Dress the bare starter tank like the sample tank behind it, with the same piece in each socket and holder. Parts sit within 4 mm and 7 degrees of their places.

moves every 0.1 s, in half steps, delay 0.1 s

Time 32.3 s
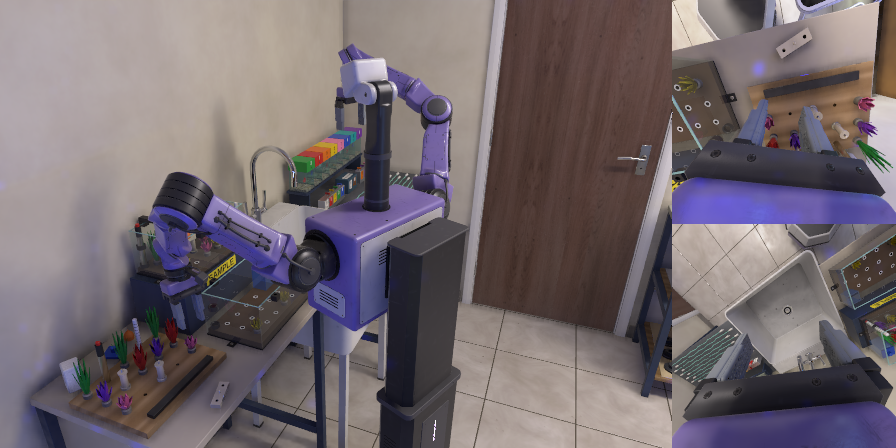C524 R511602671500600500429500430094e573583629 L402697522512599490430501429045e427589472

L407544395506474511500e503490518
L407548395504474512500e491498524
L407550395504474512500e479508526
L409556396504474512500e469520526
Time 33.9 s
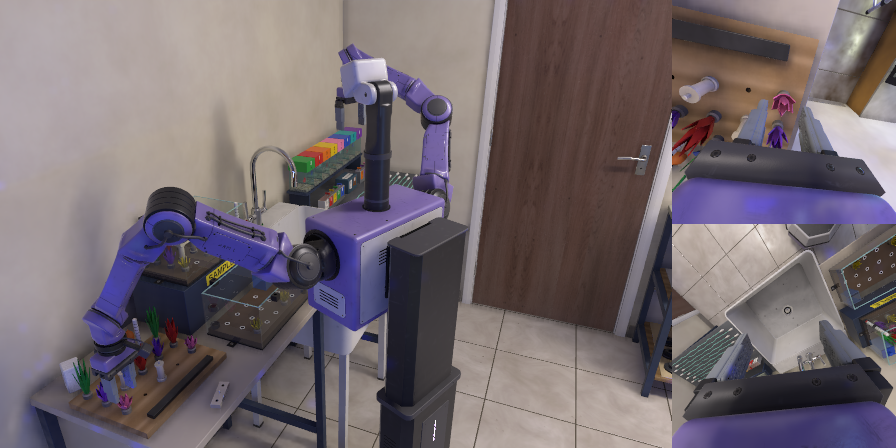C524 R511602672500600500429500430094e573583629 L370720486500600500460500408045e419598474

L501546502
L502546499
L500532500
hold
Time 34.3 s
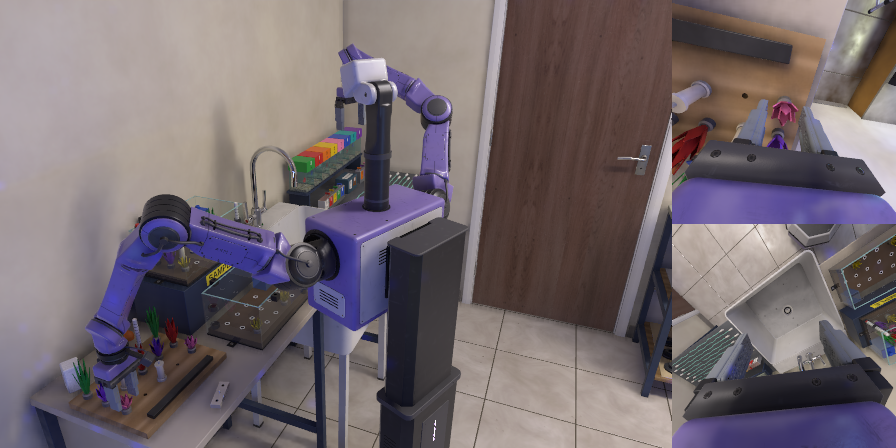C524 R511602672500600500429500430094e573583629 L370727486500600500460500408045e416602475

L500504500
hold
hold
L500500500500500500485
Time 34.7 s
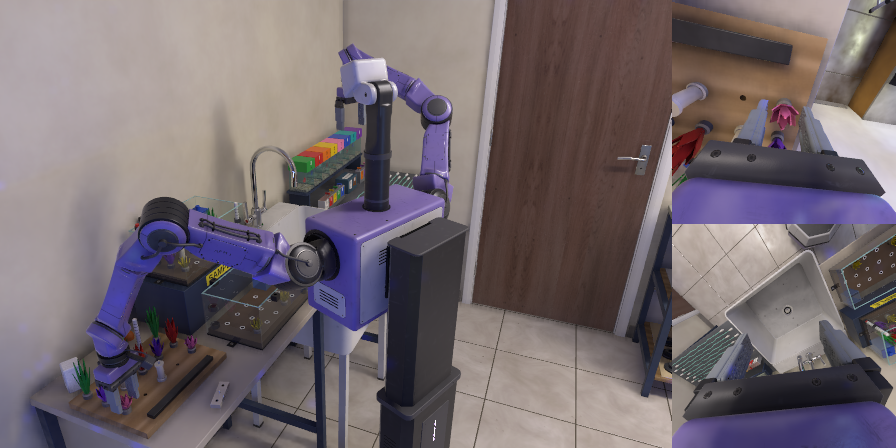C524 R511602672500600500429500430094e573583629 L370728486500600500460500408045e416603475

L500500500
hold
hold
L501484502
L502456503
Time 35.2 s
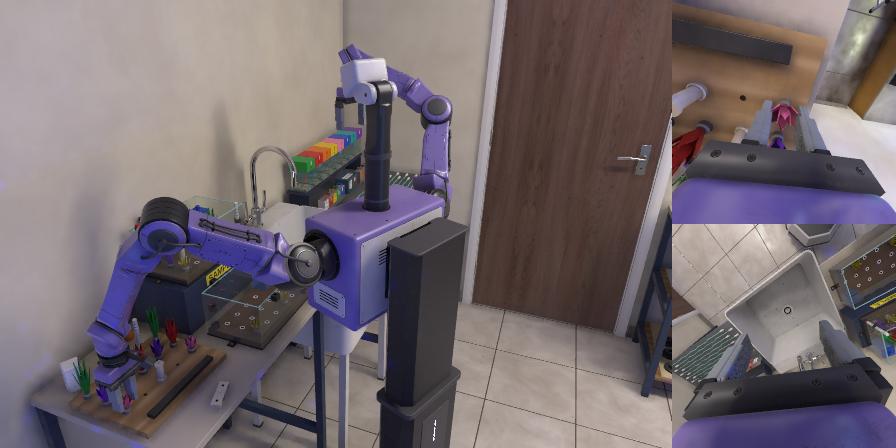C524 R511602672500600500429500430094e573583629 L370728486500600500460500408034e416603475

L511426514
L525402533
L544396557
L560402575e563414550
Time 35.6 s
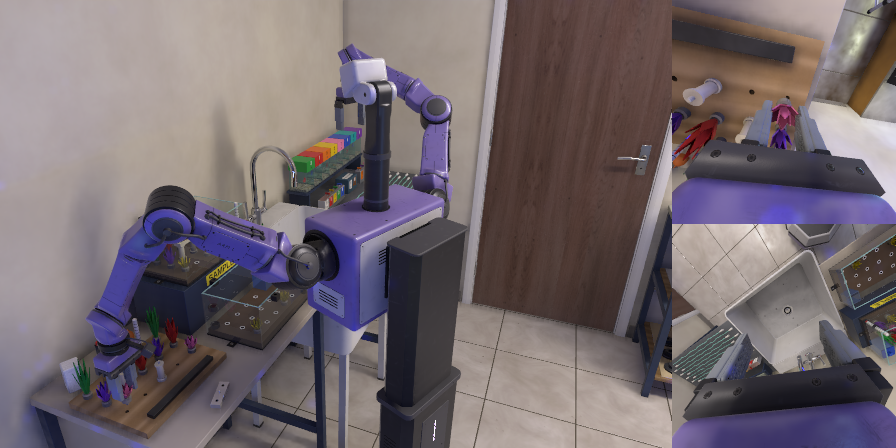C524 R511602671500600500429500430094e573583629 L372716489499600500460500408034e423592478

L569414588e565422559
L573426596
L576434600
L580442605
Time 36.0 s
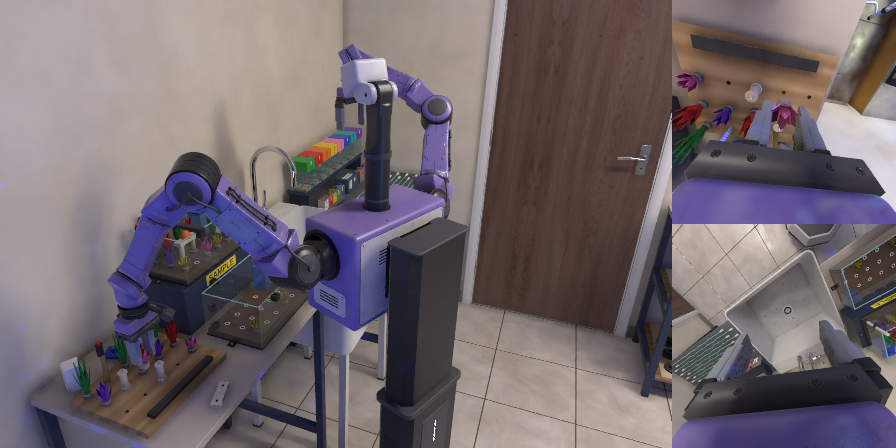C524 R511602672500600500429500430094e573583629 L383701504499600499460499408034e434579487

L584448607
L585454609
L586460610
L585466611
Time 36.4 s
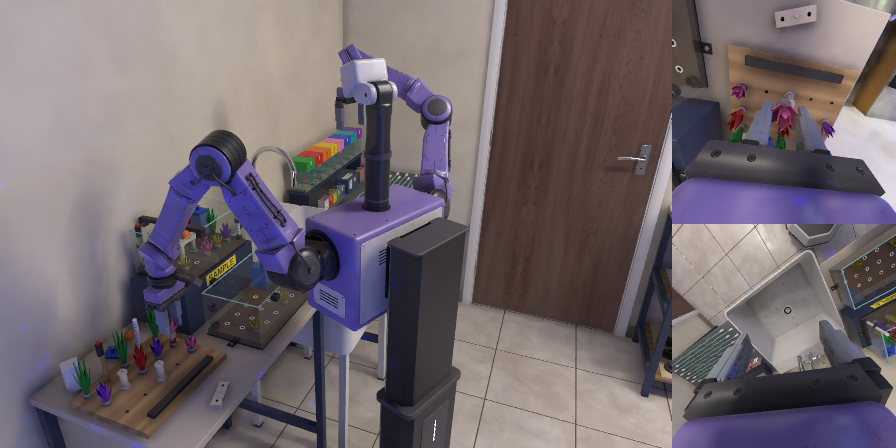C524 R511602672500600500429500430094e573583629 L396692521499600499460499408034e445572497

L586470613
L587476615e544486542
L590482615e541490544
L590488615e530496543
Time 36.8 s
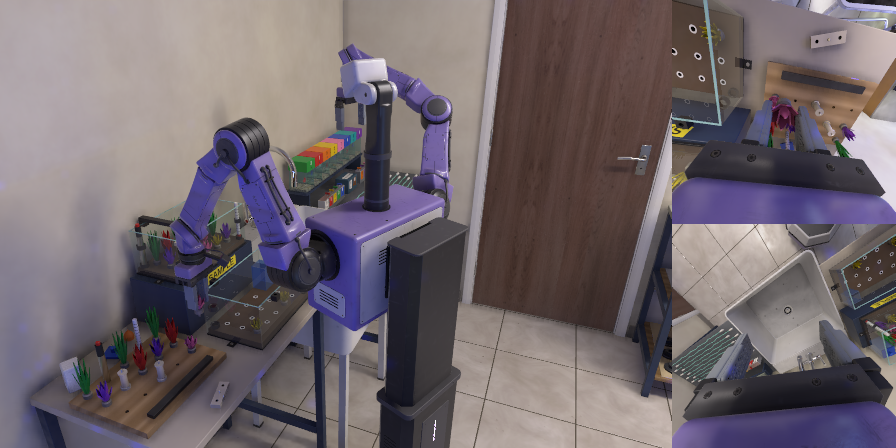C524 R511602672500600500429500430094e573583629 L409688537499600499460498408034e452570503

L590496615
L590504618
L590514618503500498500
L588522616
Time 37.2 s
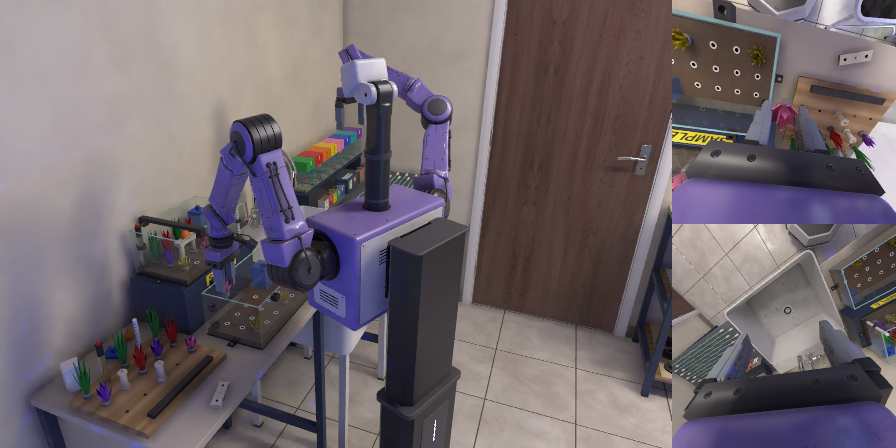C524 R511602672500600500429500430094e573583629 L425687558499600498460498408034e459570515

L587536612
L585550609
L579570601e503546593
L572588591e482558592
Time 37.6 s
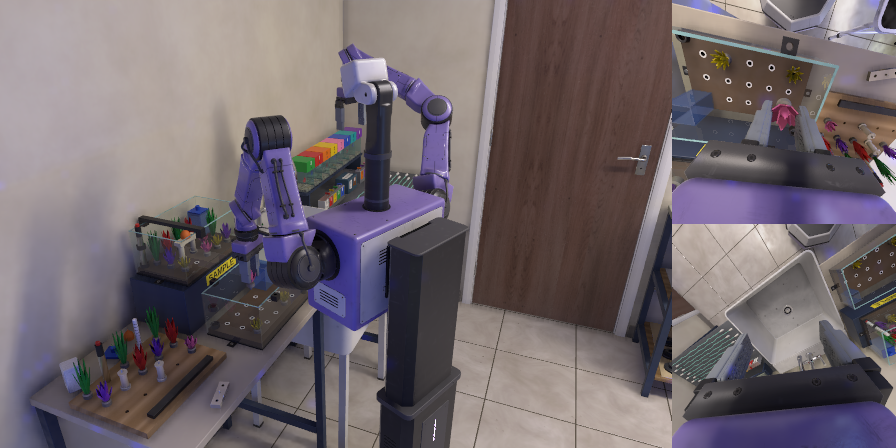C524 R511602672500600500429500430094e573583629 L437692574499600499460499408034e462573526

L560606575e467568588
L548620559e467580588
L533618540e466580578
L521606524e466574561
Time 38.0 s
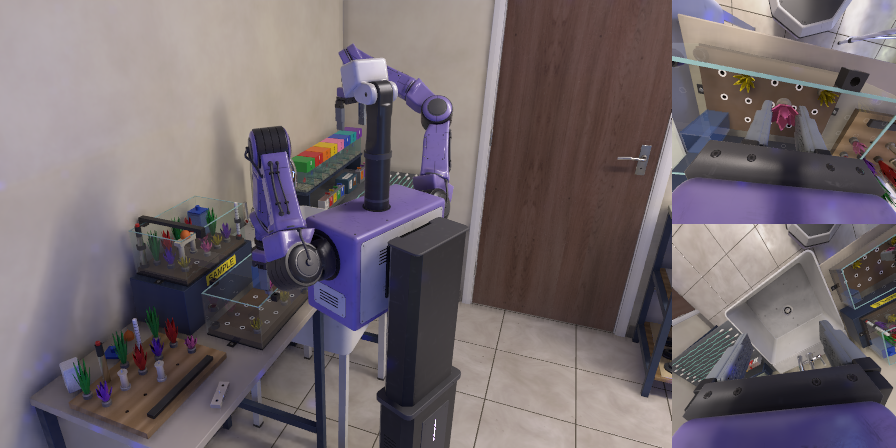C524 R511602672500600500429500430094e573583629 L447708587499600499460499408034e459584541

L512578513e470554540
L506544505
hold
hold
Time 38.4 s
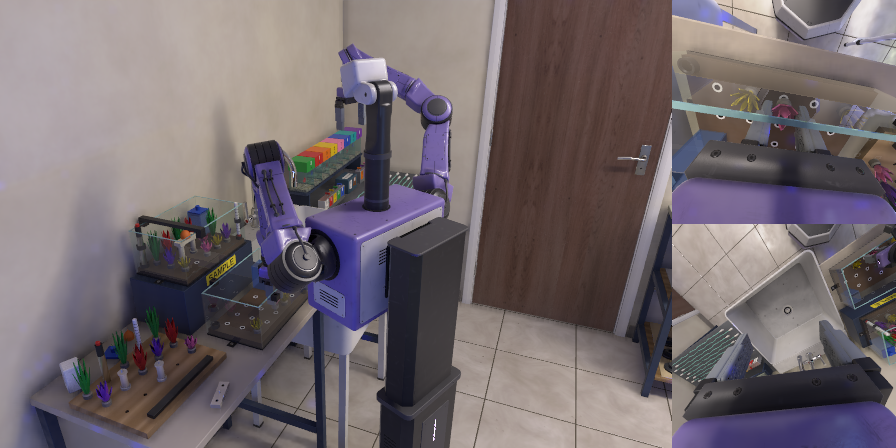C524 R511602672500600500429500430094e574583629 L449722590500600500460500408034e454594550

hold
hold
L500502500
L500506500
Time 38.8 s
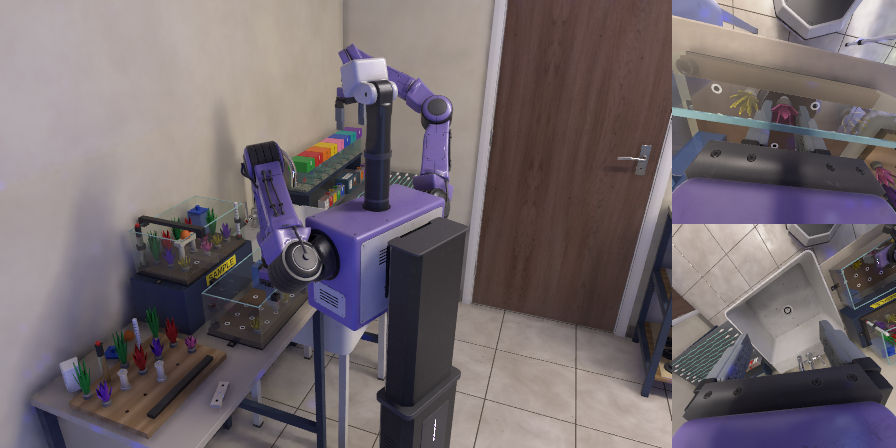C524 R511602672500600500429500430094e574583629 L450722590500600500460500408034e454594550

L499508498
L499510498
L500512500
L500514500
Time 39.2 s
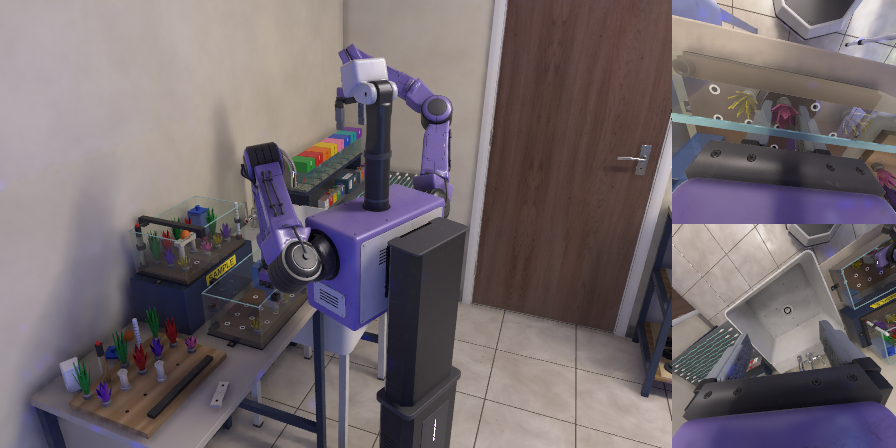C524 R511602672500600500429500430094e574583629 L449724590500600500460500408034e454595550

L500514500
L500514500
L500512500
hold
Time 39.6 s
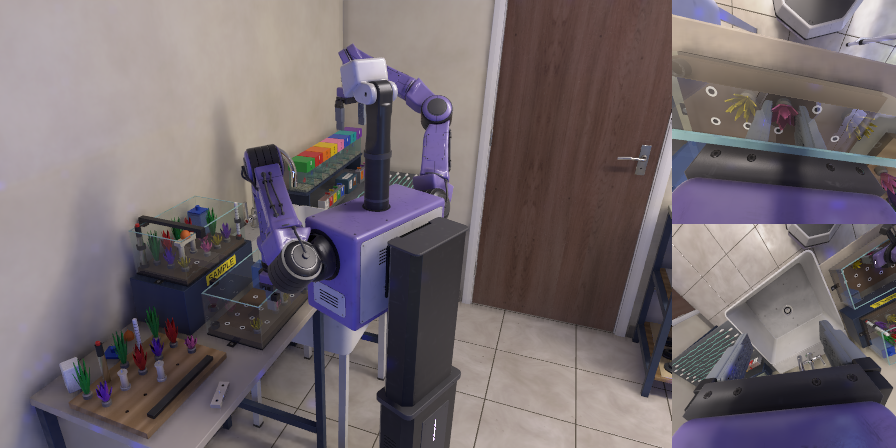C524 R511602672500600500429500430094e574583629 L449726590500600500460500408034e454597552

hold
hold
hold
L502502499500500500510
L502502499500500500507
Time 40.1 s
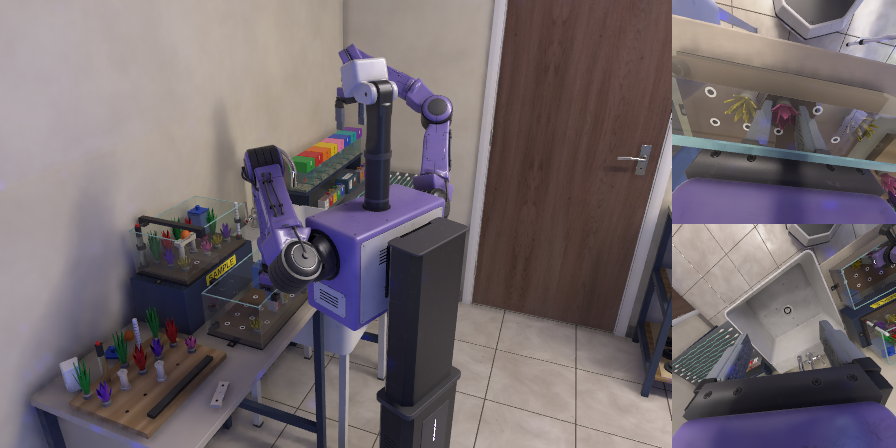C524 R511602672500600500429500430094e574583629 L449727590500600500460500408044e454597552

hold
hold
L499486498
L499460498
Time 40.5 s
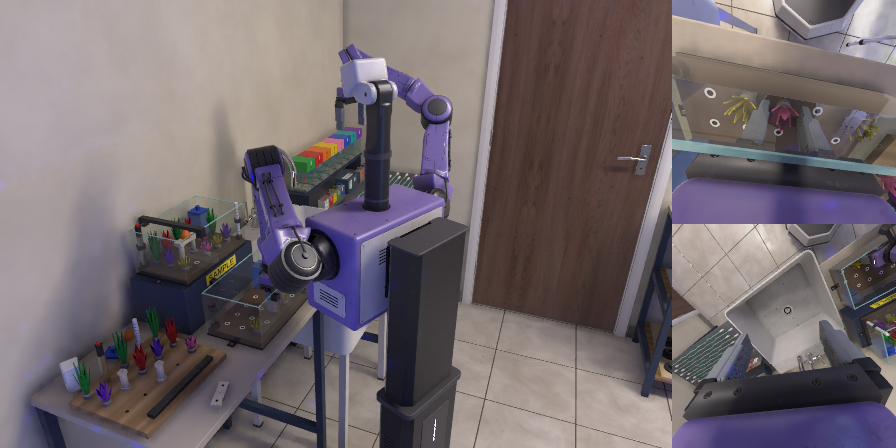C524 R511602672500600500429500430094e574583629 L450727590500600500460500408041e454597552

L487430490
L469406476
L450400458
L432404444
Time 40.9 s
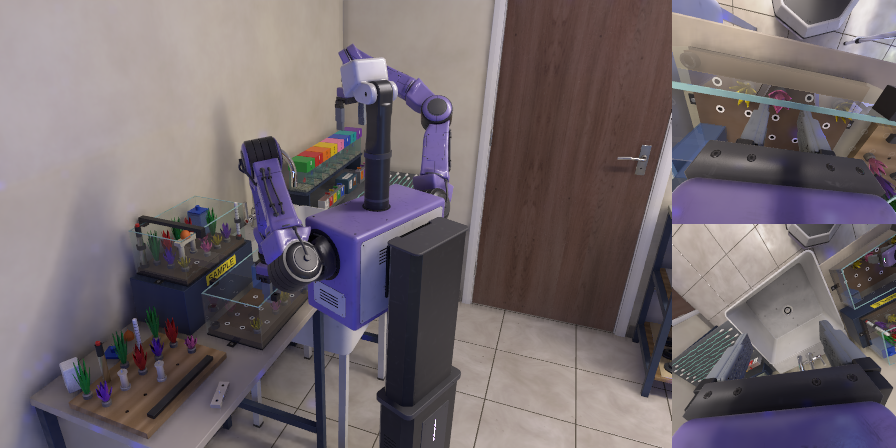C524 R511602672500600500429500430094e573583629 L447715588500600500460500408041e454590546

L421414432
L413426425e458456399
L408436422499500498503
L404446420
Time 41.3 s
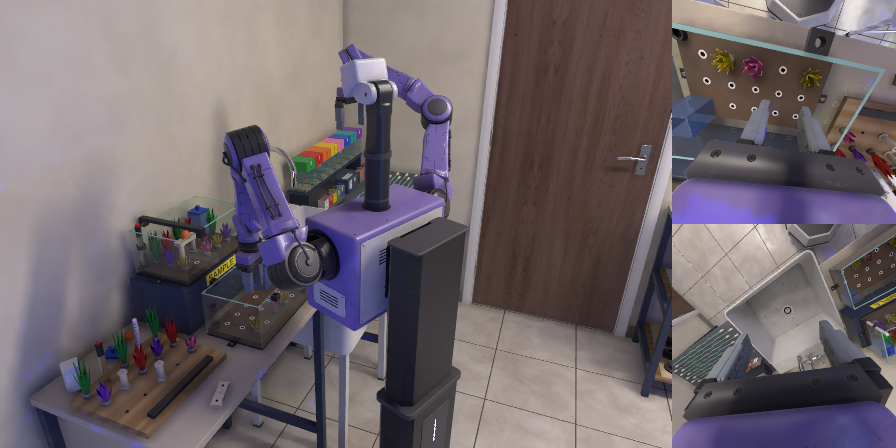C524 R511602672500600500429500430094e574583629 L434701577500600500460500408041e448580530

L400458415
L398470412
L397486410498500501500
L395504411e456512435
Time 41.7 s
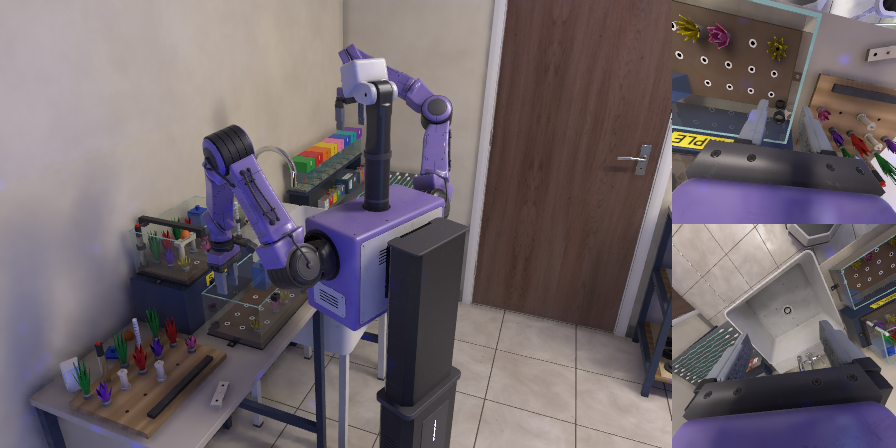C524 R511602672500600500429500430094e573583629 L417694563501600501460501408044e441577514

L400530415e448524452
L407556420e440536470
L421584432e435548494
L440606448e435560517
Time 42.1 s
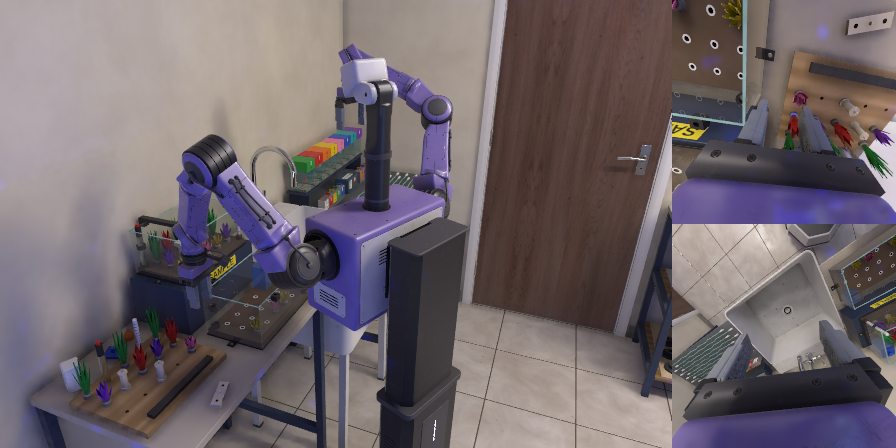C524 R511602672500600500429500430094e574583629 L401699550501600501460501408044e433580505

L461610465e440562530
L477600480e452558536
L489572488
L496542495
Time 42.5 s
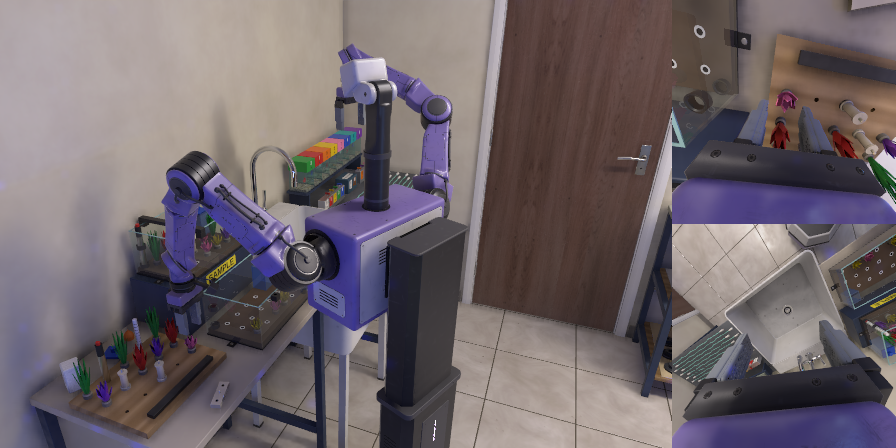C524 R511602672500600500429500430094e574583629 L395716544501600500460500408044e423590508

hold
hold
hold
hold
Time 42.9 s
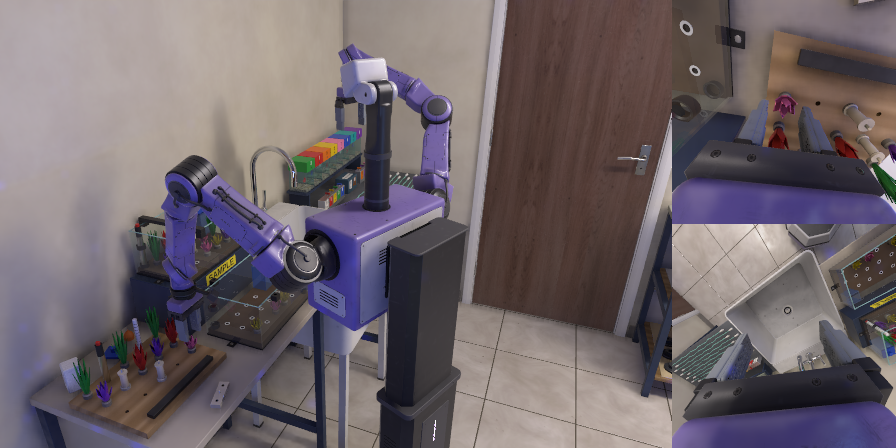C524 R511602672500600500429500430094e574583629 L395720544500600500460500408044e421593510

L497518500
L497536500
L497546500
L499544498500502500500
L500530500
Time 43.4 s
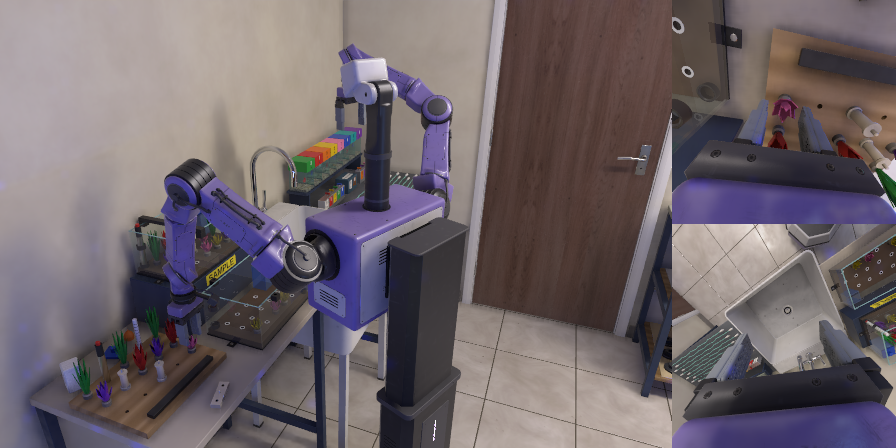C524 R511602672500600500429500430094e574583629 L394724544500600500460500408044e419596512

hold
hold
hold
L500500500500500500486
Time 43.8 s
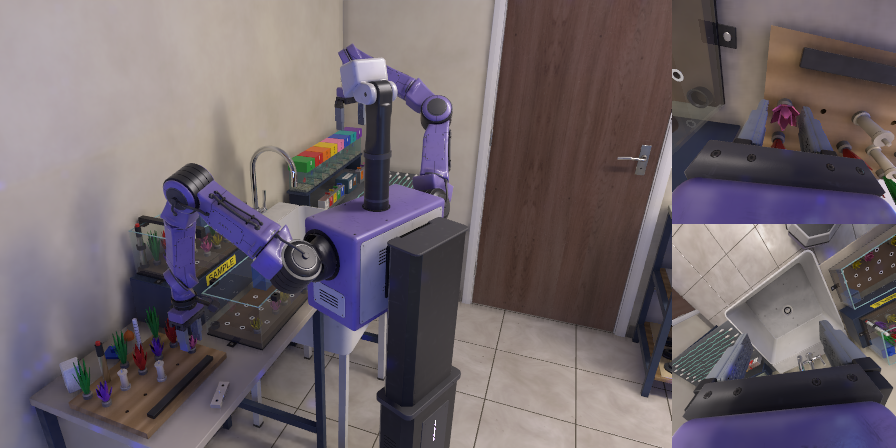C524 R511602672500600500429500430094e574583629 L394728544500600500459500409044e418598514

hold
hold
hold
L499496498
L500472500
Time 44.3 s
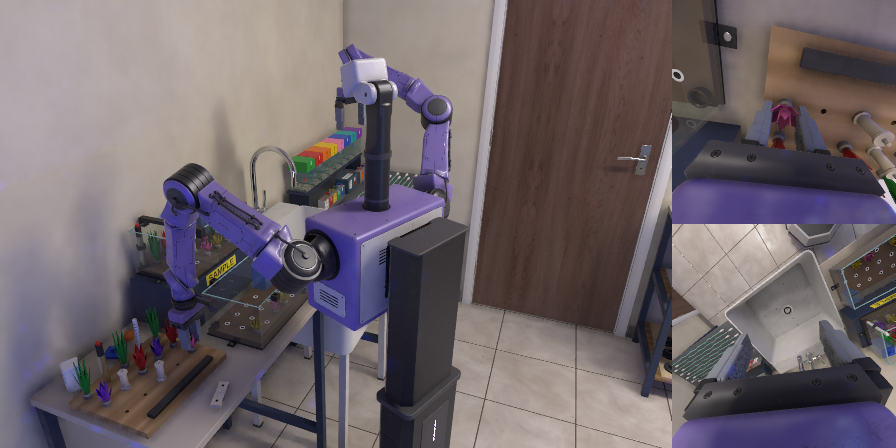C524 R511602672500600500429500430094e574583629 L394728544500600500459500409034e418598514

L500442500
L502408503
L506384505
L515372516e557430449
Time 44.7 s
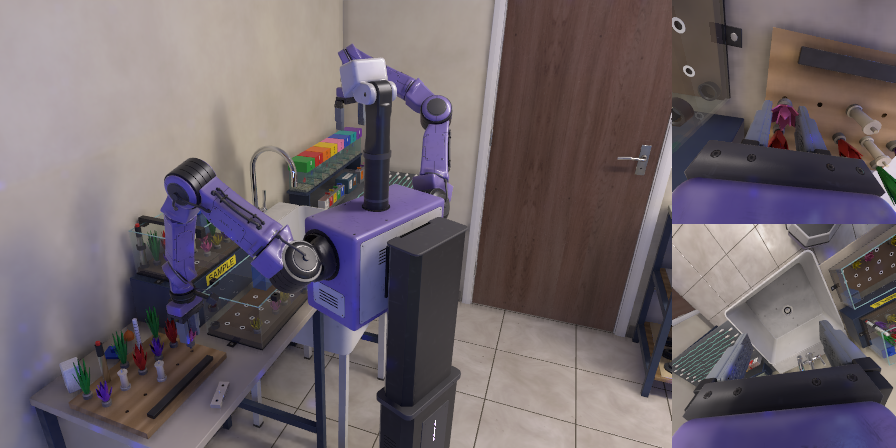C524 R511602672500600500429500430094e573583629 L394718544500600500459500409034e423590509

L525372529e560436457
L538382549e559444475
L548396567e558454496
L561416584e553464520
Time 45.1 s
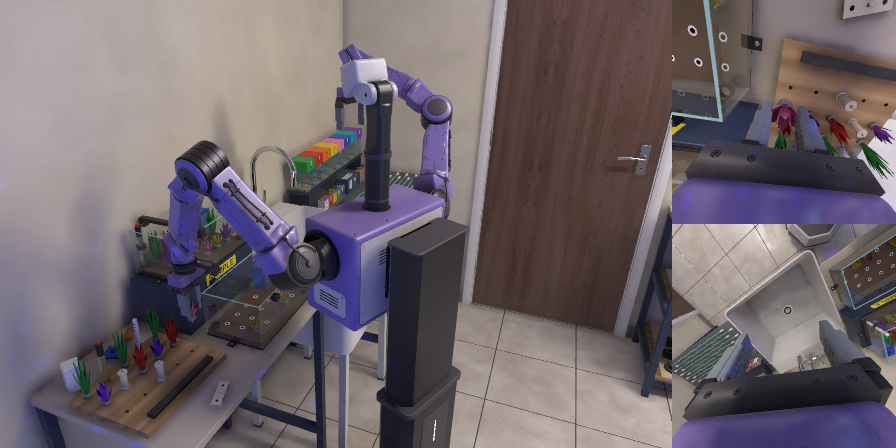C524 R511602671500600500429500430094e573583629 L399697550500600500460500409034e433580504

L571436594e548476537
L579458604e540486553
L581478607
L581498610
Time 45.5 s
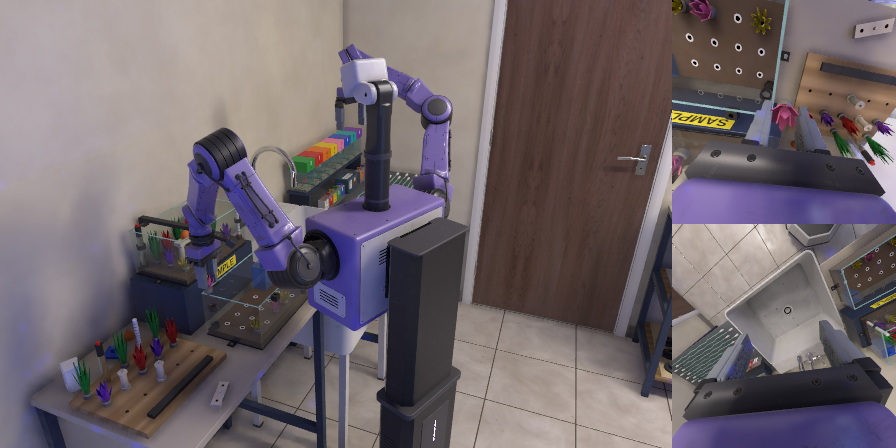C524 R511602672500600500429500430094e573583629 L410687565500600499460499409034e441576511

L581512610
L582528608
L581540607
L577554602
